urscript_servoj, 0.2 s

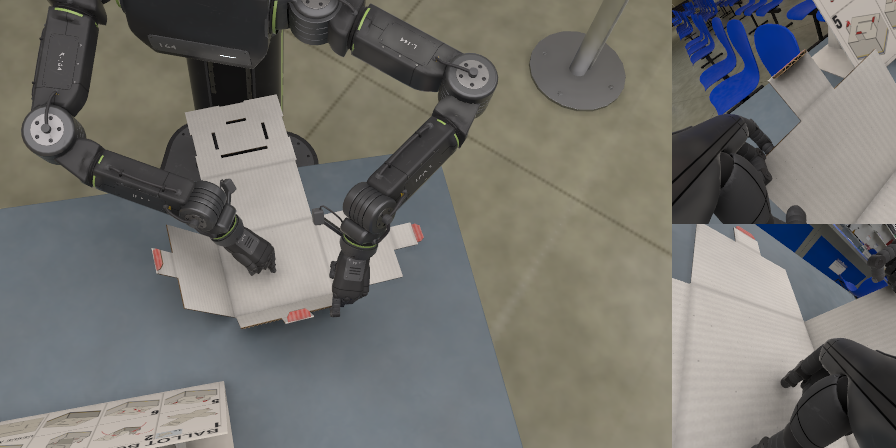R joints 71 5 -92 85 66 -48 9, 444 174 15, 0 0 -100, 26 97 0, 40, tips 12 3 106, 12 73 108, 5 37 54, -9 36 47, -18 35 43. L joints 82 76 -87 109 70 -54 53, 519 327 111, -4 -24 -97, -98 -15 8, 31, tips 13 -10 91, 12 -72 92, 5 -36 61, -8 -34 56, -18 -33 50. Torso joints 666. Base. Camera 1067 343 1489, -44 -2 -90, -16 98 6
servoj([1.2427, 0.0792, -1.6062, 1.4825, 1.1568, -0.8435, 0.1553]) # right
rq_move(129) # right
set_thumb([0.012, 0.003, 0.106]) # right
set_index([0.012, 0.073, 0.108]) # right
set_middle([0.005, 0.037, 0.054]) # right
set_ring([-0.009, 0.036, 0.047]) # right
set_little([-0.018, 0.035, 0.043]) # right
servoj([1.4248, 1.3308, -1.5258, 1.9108, 1.2269, -0.9435, 0.9251]) # left
rq_move(156) # left
set_thumb([0.013, -0.010, 0.091]) # left
set_index([0.012, -0.072, 0.092]) # left
set_middle([0.005, -0.036, 0.061]) # left
set_ring([-0.008, -0.034, 0.056]) # left
set_little([-0.018, -0.033, 0.050]) # left
set_torso([0.666])
set_base([0.000, 0.000, 0.0000])

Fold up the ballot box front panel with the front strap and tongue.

servoj([1.2227, 0.0819, -1.6188, 1.4669, 1.1474, -0.8239, 0.1425]) # right
rq_move(177) # right
set_thumb([0.013, 0.015, 0.106]) # right
set_index([0.013, 0.063, 0.107]) # right
servoj([1.4213, 1.4456, -1.5026, 2.1053, 1.2455, -0.9520, 0.9955]) # left
rq_move(170) # left
set_thumb([0.013, -0.011, 0.091]) # left
set_index([0.013, -0.064, 0.090]) # left
set_middle([0.005, -0.037, 0.062]) # left
set_little([-0.018, -0.033, 0.051]) # left
set_torso([0.665])
set_base([0.000, 0.000, -0.0001])
